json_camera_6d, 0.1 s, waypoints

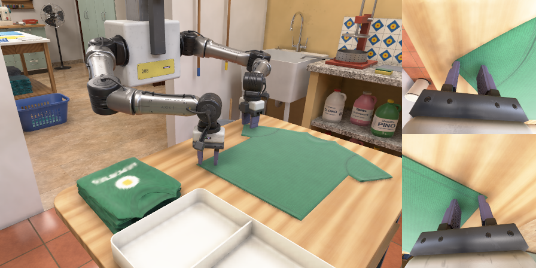R 23 79 931, -1 91 42, -99 -5 9, 37. L 202 -46 1208, -1 91 41, 56 35 -75, 37. Base. Camera 482, 1 -91 -42
{"right": {"position": [0.023, 0.079, 0.931], "rotation": [-0.102, 0.414, -0.904, -0.995, -0.053, 0.089], "gripper": 0.037}, "left": {"position": [0.202, -0.046, 1.208], "rotation": [0.828, -0.222, 0.515, 0.561, 0.349, -0.751], "gripper": 0.037}, "base": [0.000, 0.000, 0.000]}

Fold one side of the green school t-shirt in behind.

{"right": {"position": [0.024, 0.082, 0.934], "rotation": [-0.102, 0.414, -0.904, -0.995, -0.052, 0.089], "gripper": 0.037}, "left": {"position": [0.201, -0.042, 1.211], "rotation": [0.828, -0.221, 0.515, 0.560, 0.349, -0.751], "gripper": 0.037}, "base": [0.000, 0.000, 0.000]}
